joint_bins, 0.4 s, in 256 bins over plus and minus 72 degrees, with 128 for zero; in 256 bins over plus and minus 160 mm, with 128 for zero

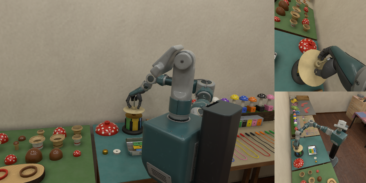R joints 115 67 -112 88 109 -55 -14, 592 -320 168, 0 2 -100, 86 50 1, 40, tips 15 19 124, 24 74 125, 6 74 125, -10 40 62, -22 40 57. Torso joints 593. Base. Camera -314 581 653, 67 -68 -29, -70 -71 5

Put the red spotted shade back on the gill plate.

134 125 134 123 130 116 129 122 128 126 128 128 129 128 128 130 128 128 129 130 128 128 129 128 128 128 128
